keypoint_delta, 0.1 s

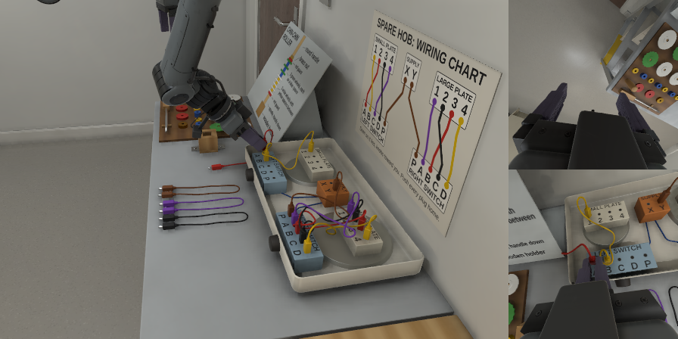R 17 500 908, 67 73 14, 20 0 -98, 11. L -295 374 1491, 0 100 0, 49 0 -87, 94. Base. Camera 589, 1 54 84, 100 -1 0

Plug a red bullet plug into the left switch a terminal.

R500501500502500490498500510 B500500500
